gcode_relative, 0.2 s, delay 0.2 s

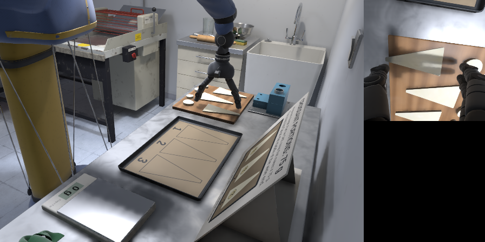R 802 -51 61, 0 0 -100, -98 21 0, 152, tips 0 -94 176, 15 92 178, -15 92 178. Camera 839 -1181 549, -15 87 -47, 98 19 4

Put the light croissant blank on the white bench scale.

G91 G1 X13.6 Y-8.8 Z-1.6
